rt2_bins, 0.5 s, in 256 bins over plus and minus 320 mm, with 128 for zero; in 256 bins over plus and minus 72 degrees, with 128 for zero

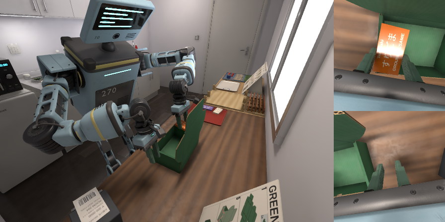R 575 -169 137, 26 4 -96, 15 -99 0, 26. L 522 113 126, 20 2 -98, 5 -100 -1, 56. Base. Camera 879 -470 586, -55 68 -49, 78 63 0

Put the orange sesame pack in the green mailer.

0 128 128 128 128 128 128 196 135 84 115 129 124 138 148 128 128 128
